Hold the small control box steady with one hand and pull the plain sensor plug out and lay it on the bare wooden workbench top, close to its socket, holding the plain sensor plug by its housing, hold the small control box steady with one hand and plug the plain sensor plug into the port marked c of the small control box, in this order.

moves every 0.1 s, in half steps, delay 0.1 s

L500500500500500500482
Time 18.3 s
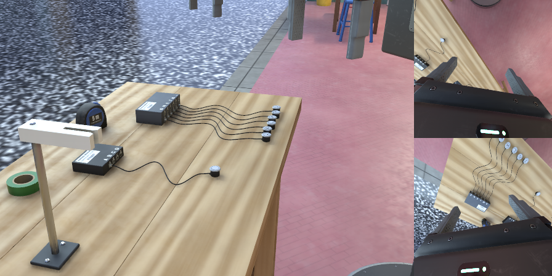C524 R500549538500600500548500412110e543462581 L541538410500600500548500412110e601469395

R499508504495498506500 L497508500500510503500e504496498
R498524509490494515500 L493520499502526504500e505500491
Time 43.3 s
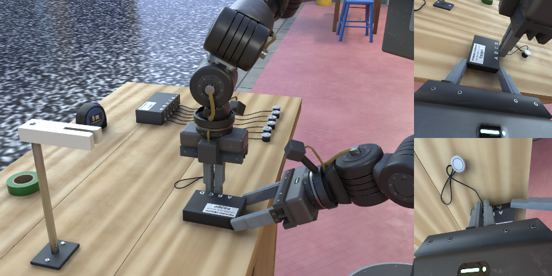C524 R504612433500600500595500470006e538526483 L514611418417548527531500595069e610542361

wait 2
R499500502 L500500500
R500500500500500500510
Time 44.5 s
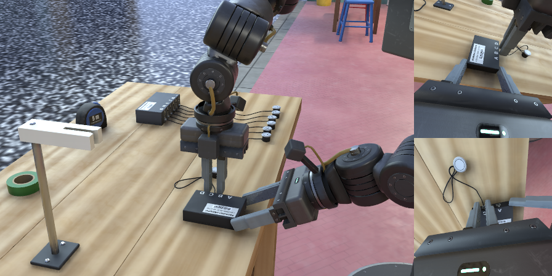C524 R504609433500600500596500470013e536523484 L514611418417548527531500595069e610542361

R506478508
hold
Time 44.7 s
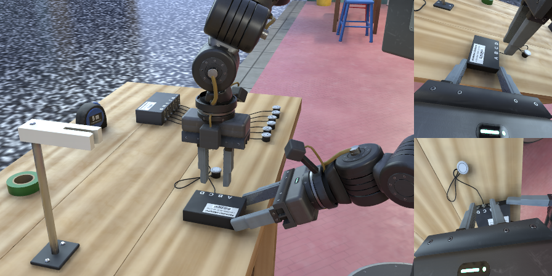C524 R505605435500600500595500470034e534520487 L514611418417548527531500595069e610542361

hold
hold
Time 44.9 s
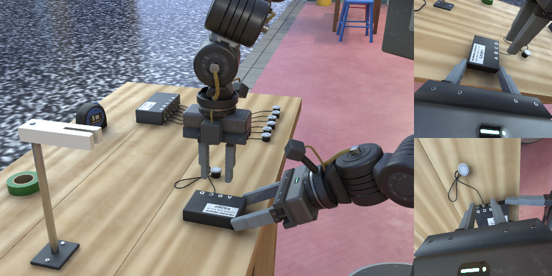C524 R505604435500600500596500470034e533519488 L514611418417548527531500595069e610542361

hold
hold
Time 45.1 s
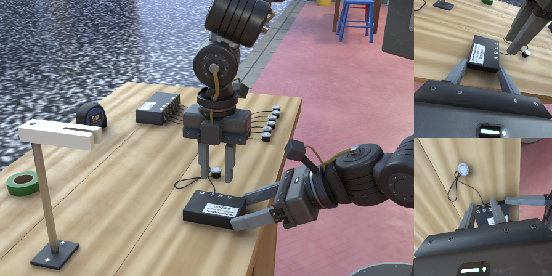C524 R505605435500600500596500470034e534519488 L514611418417548527531500595069e610542361

R500500500496500502540 L500500500500500500523
R501498498489502504540
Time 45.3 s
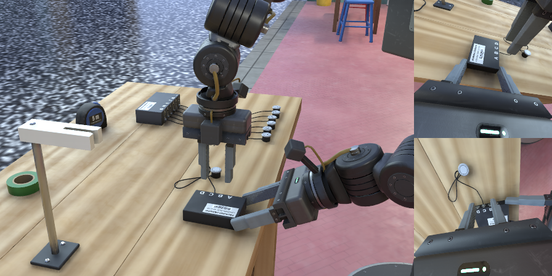C524 R505605435500600500596500470034e534519488 L514611418417548527531500595069e610542361

R501496496483502504540
R502496494483500504540 L502498501
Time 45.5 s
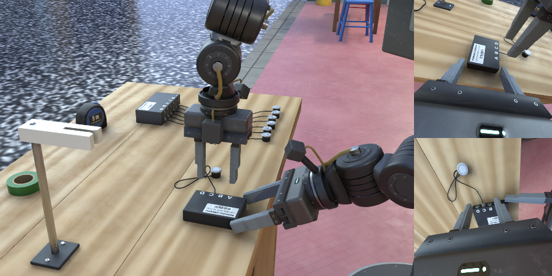C524 R505604435498600495595500470057e531519491 L514611418417548527531500595086e610542361

R502496494483500504540 L514490496
R505496494483502504532 L529480490500500500518
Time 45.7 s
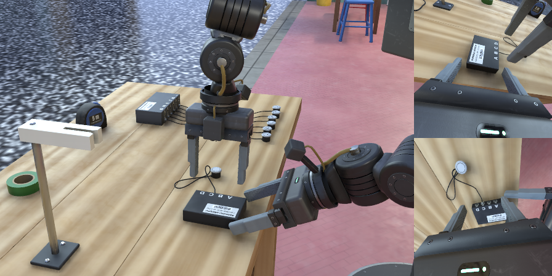C524 R506604434496599489595500470085e527518496 L515611418417548527531500595092e610542361

R504496495483502504500 L544464485
R502496494483500504500 L555450484
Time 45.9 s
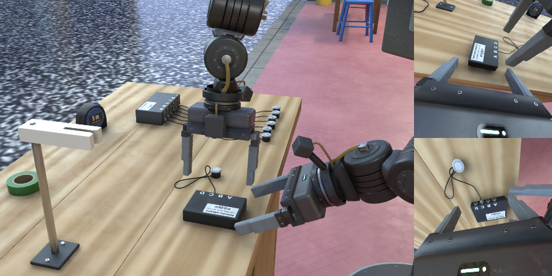C524 R506604434494599484595500469110e524518501 L518608417417548527531500595110e612540359

R501498493482500506500 L557442482e548454462
R502498491482500506500 L553446484e541454469
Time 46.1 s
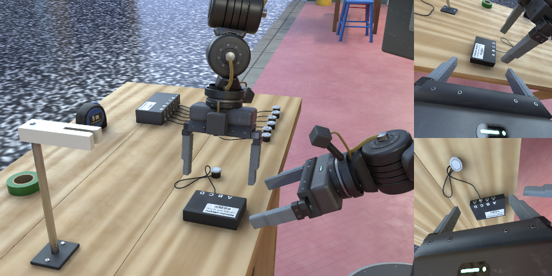C524 R506603433493597478595500469110e522519505 L524603414417548527531500595110e617537355

R502500491483500504500 L542458488
R501500490483500504500e486504532 L528470492
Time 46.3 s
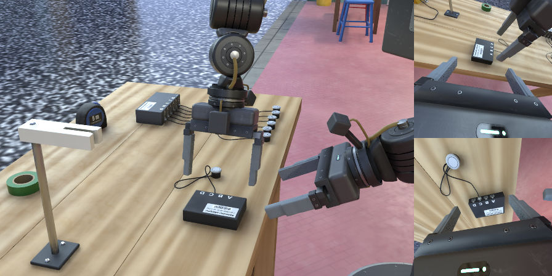C524 R506603432491596473595501469110e520520509 L528599413417548527531500595110e621532352

R501502490483500504500 L513484497
R499500489483500504500 L504494498
